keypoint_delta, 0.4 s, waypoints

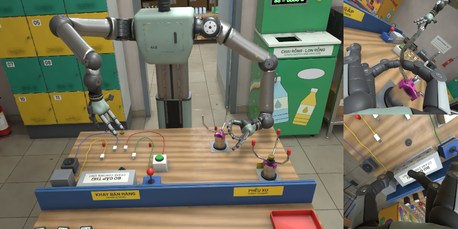R -358 731 1152, 0 100 0, 87 0 -50, 28, tips 0 -24 145, 23 99 132, 0 22 147, -23 98 133. L 242 864 1253, -91 -3 -42, -33 -56 76, 2, tips 0 11 129, 23 -84 143, 0 -8 132, -23 -79 145. Base. Camera 996, -3 51 86, 100 5 0

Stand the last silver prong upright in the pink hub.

R535607504492500491507500502t500500500i500504496m500500500r500505496 L500500499497494508503505493t500506500i500494497m500494500r500493496 B500500500
